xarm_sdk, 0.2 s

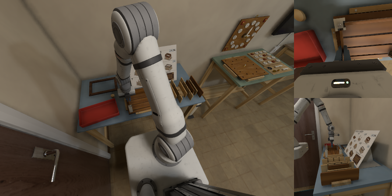R 456 150 66, -1 0 -100, 0 -100 0, 4. Base. Camera -7 132 738, 54 -15 -83, -26 -97 0
arm.set_servo_cartesian([455.7, 150.4, 66.2, 179.8, 0.3, -0.2])
arm.set_gripper_position(35)
base.move(0.0, 0.0, 0.0)

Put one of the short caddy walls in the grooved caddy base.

arm.set_servo_cartesian([454.8, 150.7, 66.0, 179.8, 0.4, -0.2])
arm.set_gripper_position(126)
